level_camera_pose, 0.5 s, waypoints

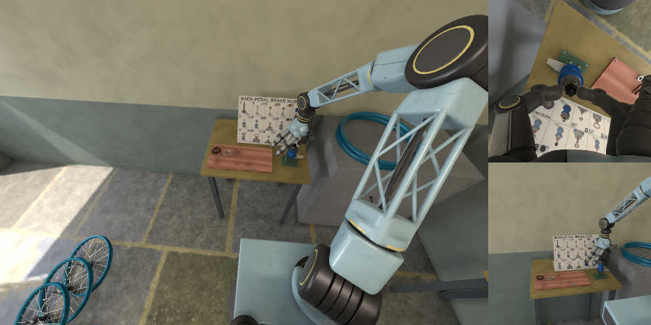R 281 729 678, 0 100 1, -93 0 -36, 24, tips 0 -24 158, 30 125 157, 0 22 160, -30 125 157. Camera 866, 0 79 61, 100 0 0
R570682420500600501407500464024t500500500i500500500m500500500r500500500

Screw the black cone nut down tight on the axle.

R571682420500600500470500405024
